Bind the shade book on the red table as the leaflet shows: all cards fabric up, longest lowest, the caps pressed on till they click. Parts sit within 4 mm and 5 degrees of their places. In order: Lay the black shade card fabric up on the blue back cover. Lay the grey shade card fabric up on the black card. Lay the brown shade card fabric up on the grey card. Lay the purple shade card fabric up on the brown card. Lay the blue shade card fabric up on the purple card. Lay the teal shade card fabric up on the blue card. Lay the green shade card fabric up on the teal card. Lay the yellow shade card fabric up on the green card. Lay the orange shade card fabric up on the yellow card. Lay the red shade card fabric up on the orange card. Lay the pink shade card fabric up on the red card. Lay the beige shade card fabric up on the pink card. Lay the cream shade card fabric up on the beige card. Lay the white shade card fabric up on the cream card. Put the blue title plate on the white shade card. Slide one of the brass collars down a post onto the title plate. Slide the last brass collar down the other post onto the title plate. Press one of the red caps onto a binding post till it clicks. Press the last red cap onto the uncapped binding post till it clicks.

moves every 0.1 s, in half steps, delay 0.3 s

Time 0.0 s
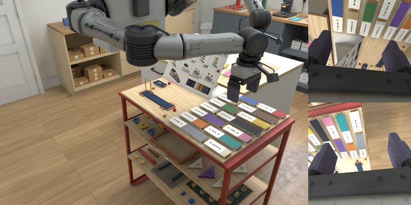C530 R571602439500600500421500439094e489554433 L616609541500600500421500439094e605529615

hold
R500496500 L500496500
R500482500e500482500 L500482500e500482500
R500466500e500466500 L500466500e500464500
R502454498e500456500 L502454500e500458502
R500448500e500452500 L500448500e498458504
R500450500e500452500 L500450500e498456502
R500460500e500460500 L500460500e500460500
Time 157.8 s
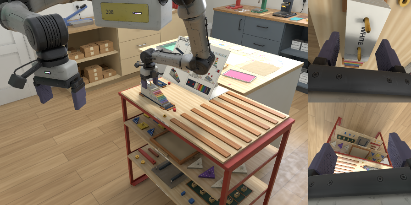C530 R438579394500600500406500535094e389532460 L490664588500600500580500560067e555610539

L521458553
L528480575
L533504586
L533524586500498500500e488484541
L531538582e480486537
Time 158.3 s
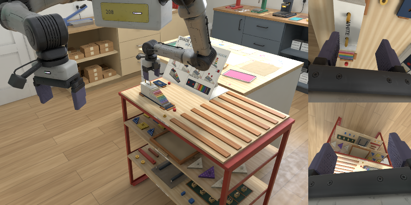C530 R438579394500600500406500535094e389532460 L493655596500600500580500560067e557607544

L531546578e476486539
L526550569
L521548555
L512538533
L507526516
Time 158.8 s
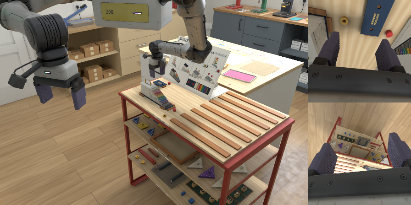C530 R438579395500600500406500535094e389532460 L503665621500600499579500561067e552601558

L502514504
hold
hold
hold
L498510502
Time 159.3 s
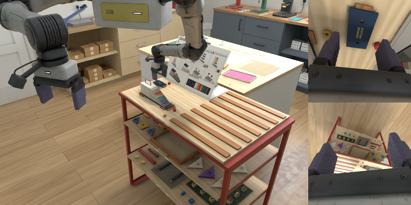C530 R438579394500600500406500535094e389532460 L505671626500600500579500561067e548600561

L496522504
L494532506
L494540508
L494536506
L498524502
L502512500
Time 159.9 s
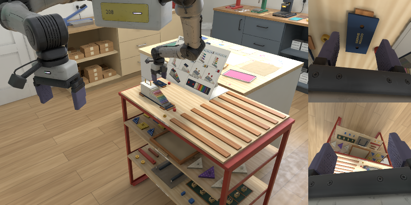C530 R438579394500600500406500535094e389532460 L504676627500600500579500561067e543600562

hold
hold
L498500500500500500460
L500500498500500500460
L500500500500500500460
hold
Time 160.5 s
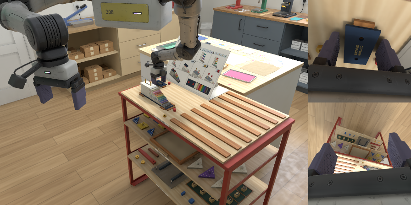C530 R438579394500600500406500535094e389532460 L504681627500600500579500561067e540600563

L500500500500500500460
L500498500500500500460
L500500500500500500490
L500500500500500500490
L500498500500500500490
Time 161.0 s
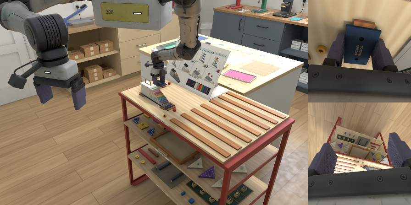C530 R438579394500600500406500535094e389532460 L504681627500600500579500561049e541600563

L500488500
L500476498
L496456492
L491440482e533504482
L484432469
L475432455
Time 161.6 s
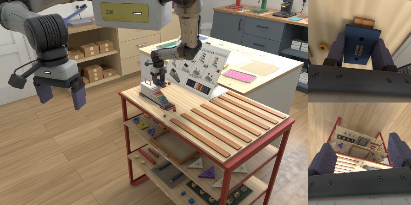C530 R438579395500600500406500535094e389532460 L503677627500600500579500561049e544600562

L469438442
L462448430
L457460420
L455472416e500524458
L457488420
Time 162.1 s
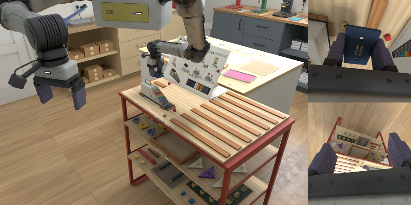C530 R438579395500600500406500535094e389532460 L498660617500600501579500561049e552602557

L464502430
L477510455
L489516479
L494510492
hold
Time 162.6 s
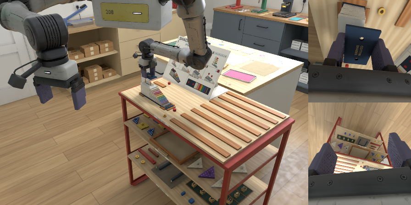C530 R438579394500600500406500535094e389532460 L486655595500600500579500561049e552608545

hold
hold
L502506502
L502510502
L502512500
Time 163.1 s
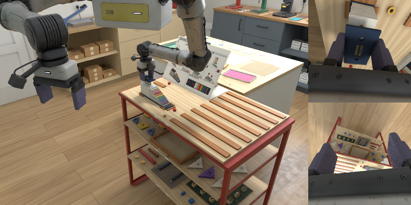C530 R438579394500600500406500535094e389532460 L485656593500600500579500561049e551608545

L502512498
L500512500
L500514500
L500520500
L500524500
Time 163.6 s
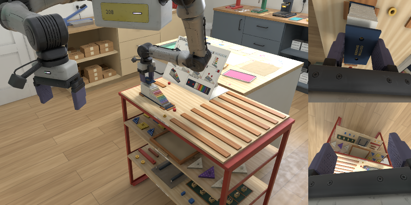C530 R438579394500600500406500535094e389532460 L486660593500600500579500561049e551608544

L500518500
L500510500
hold
hold
L500502500500500500518
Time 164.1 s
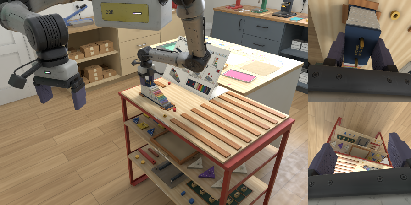C530 R438579394500600500406500535094e389532460 L486664593500600500579500561049e550609544

hold
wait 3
L500502500
hold
hold
L500496498
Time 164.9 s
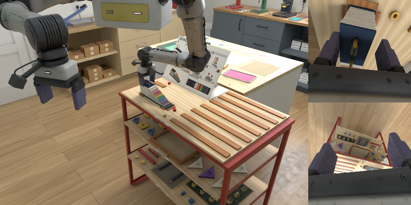C530 R438579395500600500406500535094e389532460 L486664593500600500579500561067e550609544

L502486498
L511474487
L526466470
L539470450500502500470
L550482433e555500443
L554496423e558498431
